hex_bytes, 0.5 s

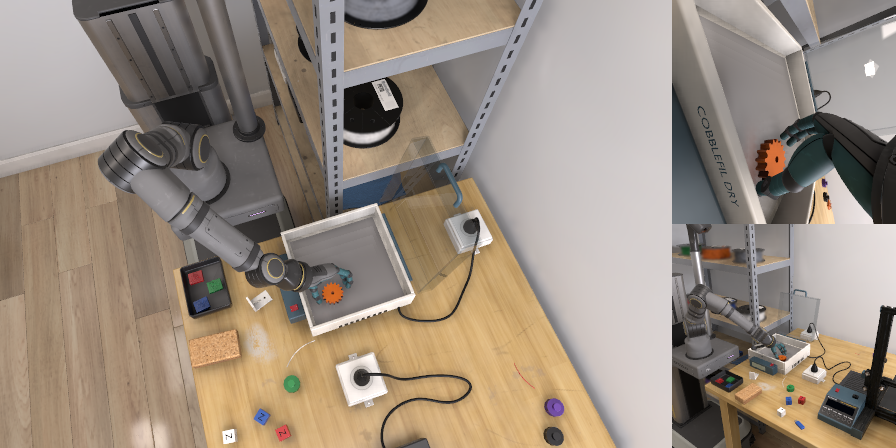R -18 1029 297, 26 91 -32, 83 -4 56, 62, tips 12 1 105, 18 76 106, 3 75 106. Camera 1821, -1 91 41, 100 1 0

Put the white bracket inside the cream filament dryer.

74E6DA4F08059157E87F080089980080177A8007FF751801
